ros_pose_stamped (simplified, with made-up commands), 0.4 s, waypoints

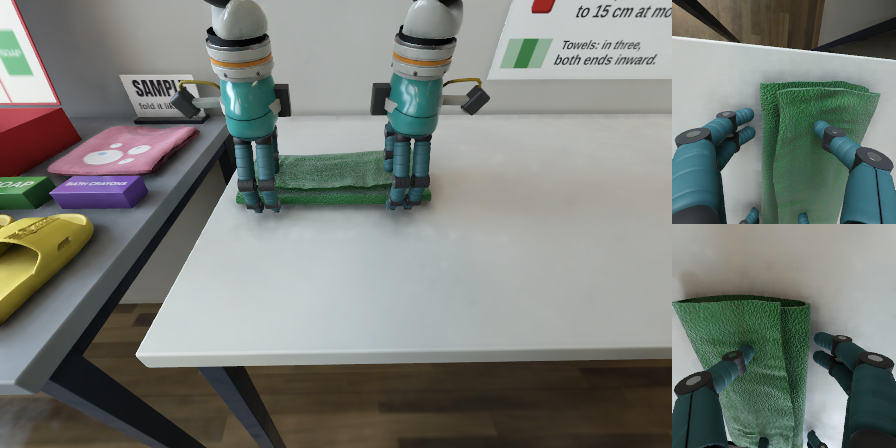R 533 -85 847, 14 1 -99, -99 -5 -14, 66, tips 0 -42 145, 12 41 147, -12 41 147. L 526 95 847, 15 1 -99, 99 4 15, 65, tips 0 42 145, 12 -41 147, -12 -40 147. Base. Head 0 40. Camera 193 0 1051, 76 0 -64, 0 -100 0
right_pose: {position: {x: 0.5326, y: -0.0854, z: 0.8467}, orientation: {x: -0.723, y: 0.688, z: -0.047, w: 0.050}}
right_gripper: {position: 0.0659}
right_thumb: {thumb_x: 0.0000, thumb_y: -0.0421, thumb_z: 0.1455}
right_index: {index_x: 0.0115, index_y: 0.0409, index_z: 0.1465}
right_middle: {middle_x: -0.0115, middle_y: 0.0409, middle_z: 0.1466}
left_pose: {position: {x: 0.5257, y: 0.0950, z: 0.8472}, orientation: {x: 0.692, y: 0.719, z: 0.055, w: 0.048}}
left_gripper: {position: 0.0651}
left_thumb: {thumb_x: 0.0000, thumb_y: 0.0417, thumb_z: 0.1455}
left_index: {index_x: 0.0115, index_y: -0.0408, index_z: 0.1470}
left_middle: {middle_x: -0.0115, middle_y: -0.0402, middle_z: 0.1469}
base: {forward: 0.0000, left: 0.0000, turn_left: 0.000}
head: {pan: 0.000, tilt: 0.701}

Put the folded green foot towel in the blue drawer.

right_pose: {position: {x: 0.5332, y: -0.0856, z: 0.8410}, orientation: {x: -0.723, y: 0.688, z: -0.047, w: 0.050}}
right_gripper: {position: 0.0662}
right_thumb: {thumb_x: 0.0000, thumb_y: -0.0430, thumb_z: 0.1455}
right_index: {index_x: 0.0115, index_y: 0.0409, index_z: 0.1458}
right_middle: {middle_x: -0.0115, middle_y: 0.0413, middle_z: 0.1466}
left_pose: {position: {x: 0.5265, y: 0.0952, z: 0.8415}, orientation: {x: 0.692, y: 0.718, z: 0.055, w: 0.048}}
left_gripper: {position: 0.0657}
left_thumb: {thumb_x: 0.0000, thumb_y: 0.0420, thumb_z: 0.1455}
left_index: {index_x: 0.0115, index_y: -0.0412, index_z: 0.1470}
left_middle: {middle_x: -0.0115, middle_y: -0.0406, middle_z: 0.1470}
base: {forward: -0.0001, left: -0.0002, turn_left: 0.000}
